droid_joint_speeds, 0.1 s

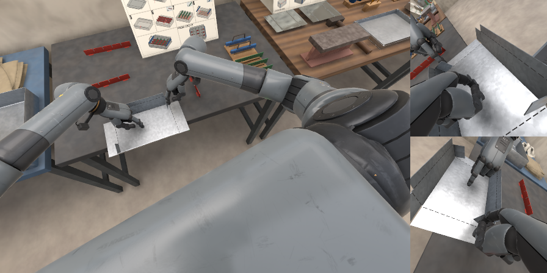R joints 27 43 -39 97 61 -69 -25, 545 -180 851, -10 -20 -97, 44 87 -22, 0, tips 35 77 94, 30 110 121, 6 40 65, -13 38 60. L joints 51 37 -66 80 87 -62 -56, 551 79 823, 2 19 -98, 15 97 19, 0, tips 35 -77 94, 30 -110 121, 6 -41 64, -13 -37 59. Torso joints 726. Base. Camera 96 -30 1459, 37 -21 -91, -50 -87 0

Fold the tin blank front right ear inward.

[-0.16, 0.33, 0.10, 0.44, 0.22, -0.06, -0.19, 1.00, 0.000, 0.000, 0.000, 0.000, 0.000, 0.000, 0.000, 0.000, 0.000, 0.000, 0.000, 0.000, 0.00, 0.01, -0.01, 0.02, -0.01, 0.00, 0.02, 1.00, 0.000, 0.000, 0.000, 0.000, 0.000, 0.000, 0.000, 0.000, 0.000, 0.000, 0.000, 0.000, 0.002, 0.000, 0.000, 0.00]
